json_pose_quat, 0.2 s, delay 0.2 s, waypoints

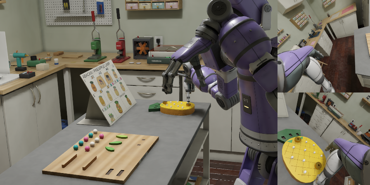R -81 -694 946, 0 0 -100, -44 -90 0, 70, tips 15 -11 123, 16 105 124, 6 43 79, -10 40 66. L 427 234 1281, 0 0 -100, -100 0 0, 96, tips 15 12 123, 21 -106 124, 4 -106 125, -13 -107 122. Base. Camera 954 1235 1569, -35 -90 -26, -93 37 -4
{"right": {"position": [-0.081, -0.694, 0.946], "rotation": [0.002, 0.974, -0.227, -0.001], "gripper": 0.070, "thumb": [0.015, -0.011, 0.123], "index": [0.016, 0.105, 0.124], "middle": [0.006, 0.043, 0.079], "ring": [-0.010, 0.040, 0.066]}, "left": {"position": [0.427, 0.234, 1.281], "rotation": [0.002, -0.707, 0.707, 0.000], "gripper": 0.096, "thumb": [0.015, 0.012, 0.123], "index": [0.021, -0.106, 0.124], "middle": [0.004, -0.106, 0.125], "ring": [-0.013, -0.107, 0.122]}, "base": [0.000, 0.000, 0.000]}

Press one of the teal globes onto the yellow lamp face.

{"right": {"position": [-0.077, -0.693, 0.946], "rotation": [0.001, 0.973, -0.230, 0.000], "gripper": 0.063, "thumb": [0.015, -0.004, 0.124], "index": [0.015, 0.102, 0.124], "middle": [0.006, 0.044, 0.075], "ring": [-0.010, 0.040, 0.064]}}
